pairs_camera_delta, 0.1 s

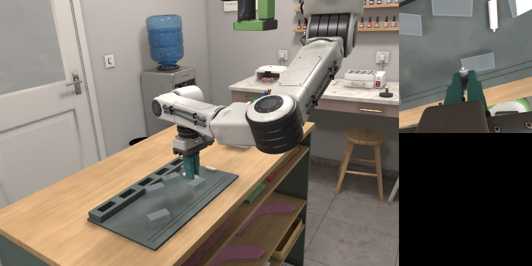R -22 120 1000, 6 94 35, 67 -29 68, 10. Base. Camera 531, -6 -94 -35

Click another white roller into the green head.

position x=+21 y=-40 z=+31 rotation rx=+0.3 ry=+6.6 rz=+2.1 grip=-10 | base forward=+0 left=+0 turn_left=+0.0
